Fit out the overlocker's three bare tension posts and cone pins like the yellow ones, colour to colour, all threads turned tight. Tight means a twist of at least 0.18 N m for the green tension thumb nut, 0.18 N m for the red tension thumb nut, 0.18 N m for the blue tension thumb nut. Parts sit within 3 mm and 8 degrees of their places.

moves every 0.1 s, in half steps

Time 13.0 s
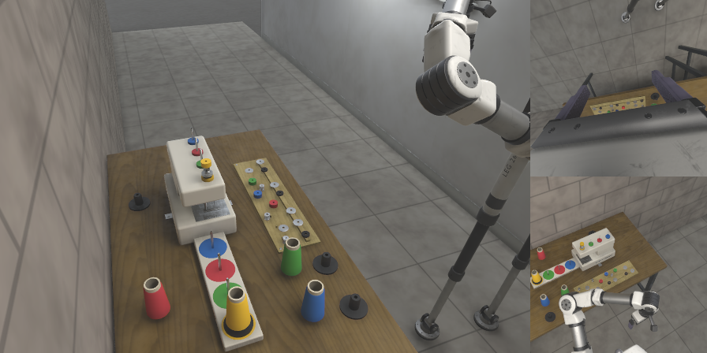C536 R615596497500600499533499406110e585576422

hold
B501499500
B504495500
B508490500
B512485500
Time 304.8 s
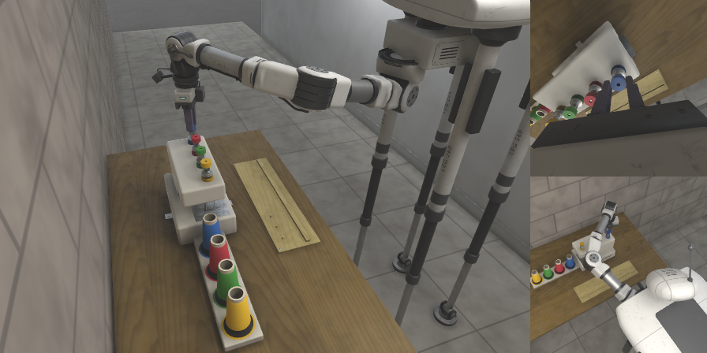C536 R446640498500600500516500599026e525592456

R498500500500610502500
R498500500498610500500
R498500502498610500500
R498500502500610502500
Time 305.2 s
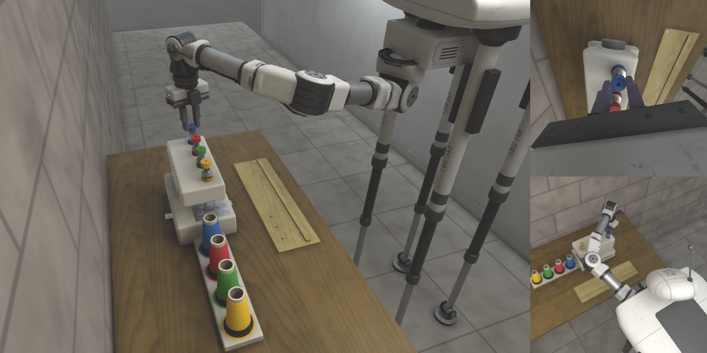C536 R446640498500600500583500556026e524594456

R498500502500610502500
R498500502500610500500
R498502502500610500500
R498502502500610500500
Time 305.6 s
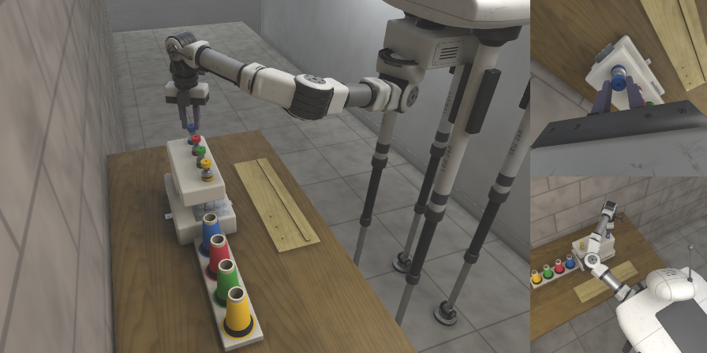C536 R446640498500600500597500477026e524597456

R500502502500610500500
R500502502500610500500
R500502502500610500500
R500502502500610500500
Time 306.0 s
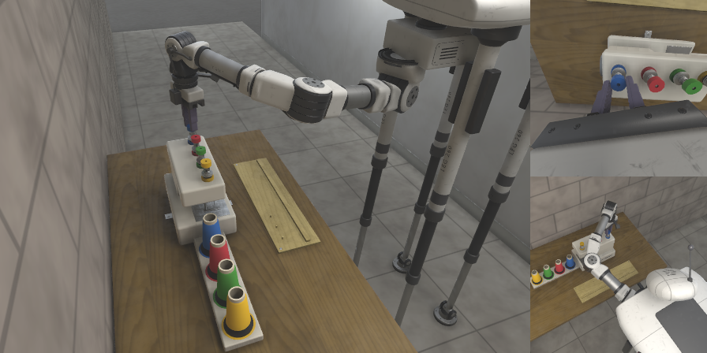C536 R446640498500600500550500414026e523599456

R500502502500610500500
R500500502500608500500
R502502502500592500500
R502502502500566500507
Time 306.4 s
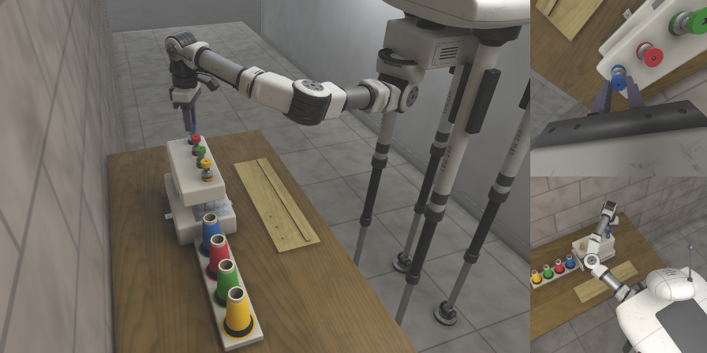C536 R446640498500600500481500402026e523600456

R502502500500512500500
R502500500500460500500
R502500500500420500500e502502498
R500500500500398500500
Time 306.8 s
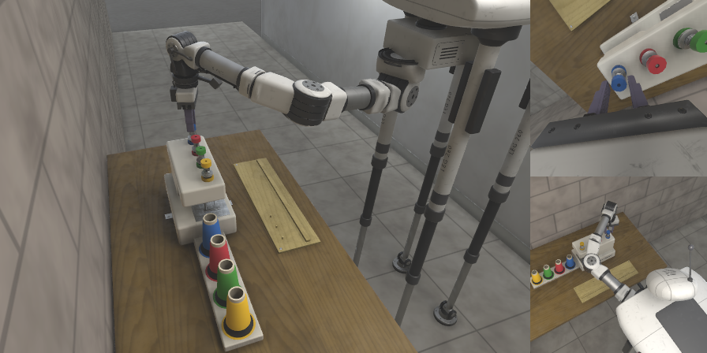C536 R446640498500600500515500401033e523600456

R500502500500390500500
R500502500502388500500
R500500500502388500500
R500498500502390500500
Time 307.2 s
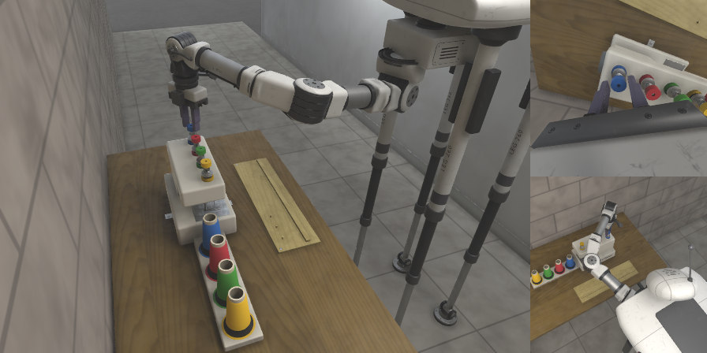C536 R446640498500600500583500444033e524599455

R500498500500390500500
R500500500500390500500
R500500500502390500500
R500500500502388500500
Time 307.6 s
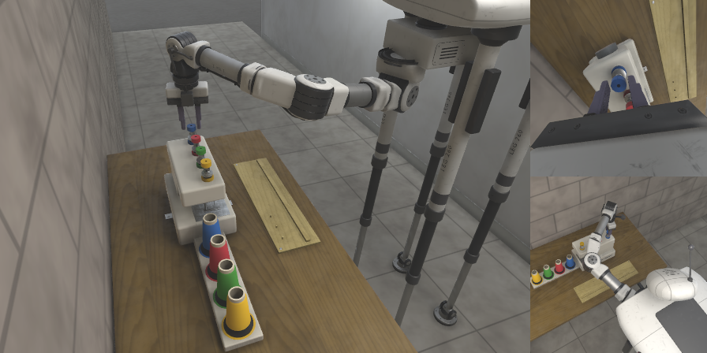C536 R446640498500600500597500523033e524597455

R500500500500388500500
R500500500500390500500
R500500500502390500500
R500500500502390500500
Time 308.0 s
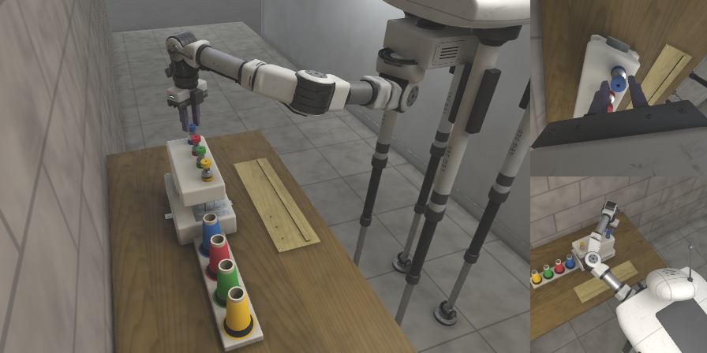C536 R446640498500600500549500587033e525594456

R500500500500390500500
R500500500500390500500
R500500500500388500500
R500498500500388500500
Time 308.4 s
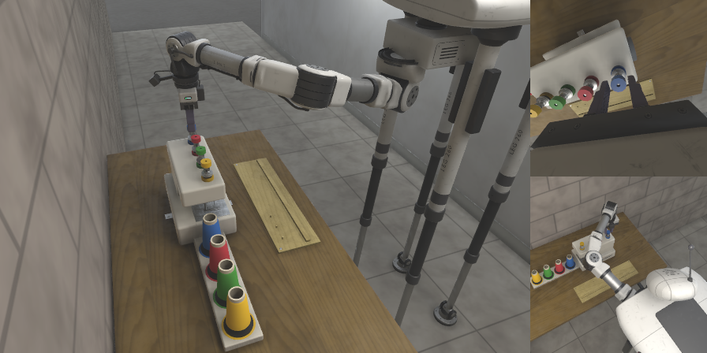C536 R446640498500600500469500595033e525591456

R500500500502390500500
R498500500502390500500
R500500500500390500500
R500500500500390500500e503488503
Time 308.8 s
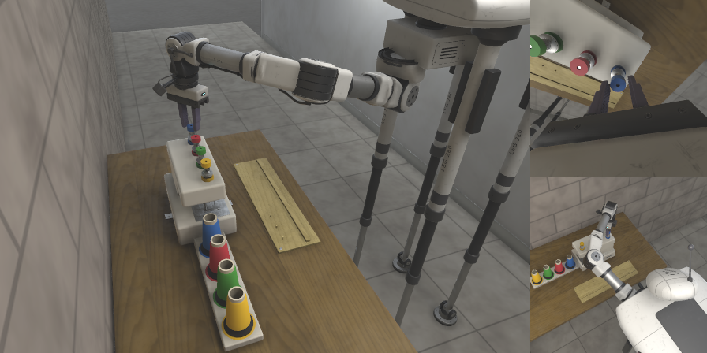C536 R446640498500600500410500543033e526587457

R500500500500390500500
R500500498500388500500
R500500500500390500500
R500500500502394500491
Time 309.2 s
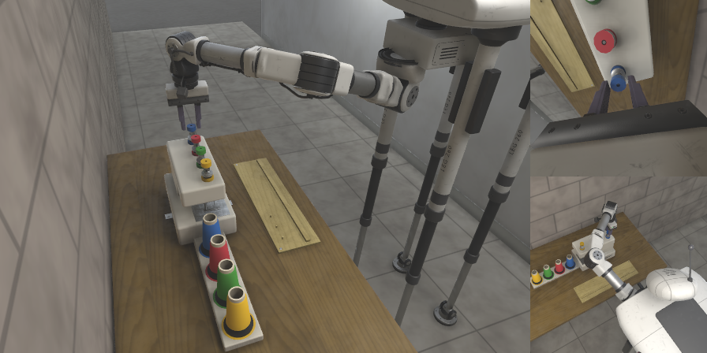C536 R446640498500600500407500463033e527584459

R500500500502408500500
R500498500500428500500
R500500502500460500500
R500500500500486500500
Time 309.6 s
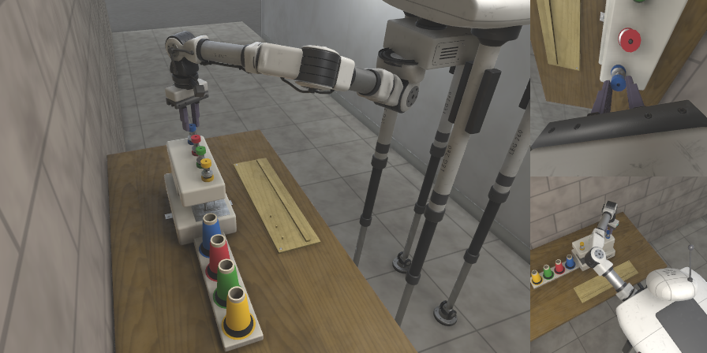C536 R446640498500600500431500427025e527581460

hold
hold
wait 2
R500500500500528500500
R500500500500558500500
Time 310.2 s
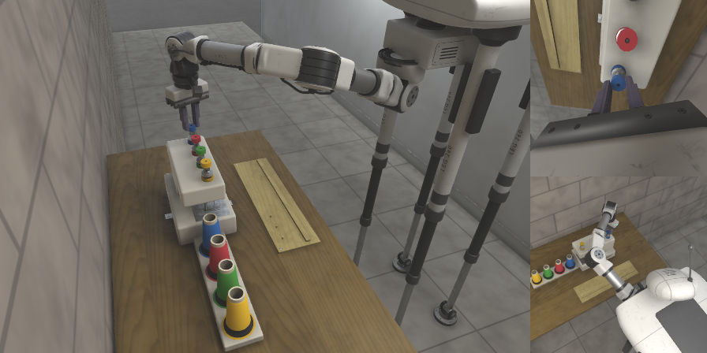C536 R446640498500600500422500437025e527581459

R500500500500584500500
R500500500500600500500
R500500500498608500500
R500500500498610500500
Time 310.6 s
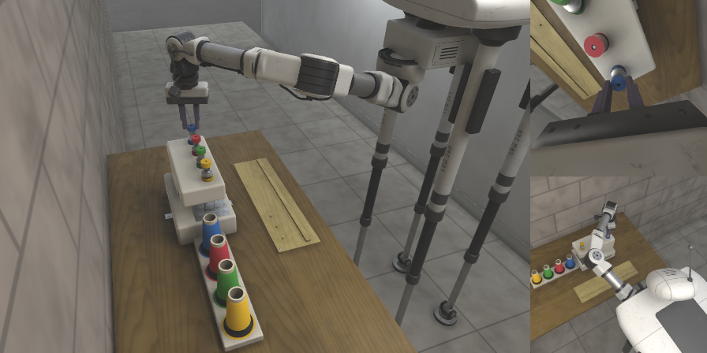C536 R446640498500600499400500506025e527585458

R500500500500610500500
R500500500500610500500
R498500500500612500500
R498500500500612500500
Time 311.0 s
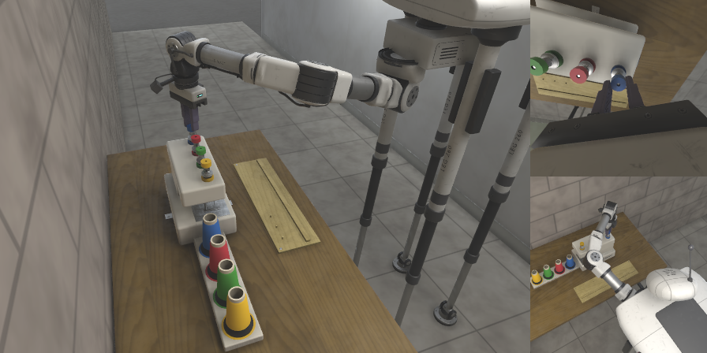C536 R446640498500600500437500578025e526588457

R498500500500610500500
R498500500500610502500
R498500500500610502500
R498500500500610500500
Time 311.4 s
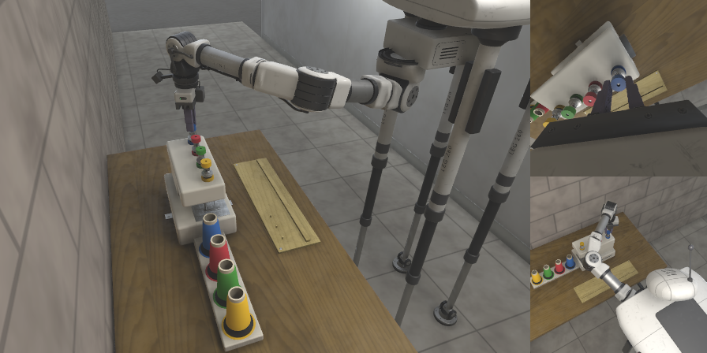C536 R446640498500600500514500599025e525592456

R498500500498610500500
R498500500500612502500
R498500500500612502500
R498500500500610500500
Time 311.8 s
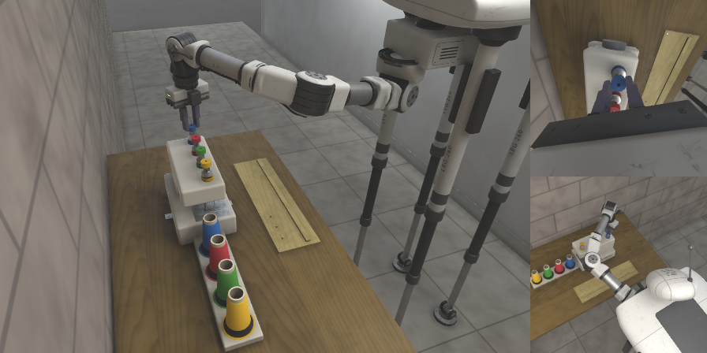C536 R446640498500600500582500557025e525595456

R498500502500610500500
R498502502500610500500
R498502502500610502500
R500502502500612502500
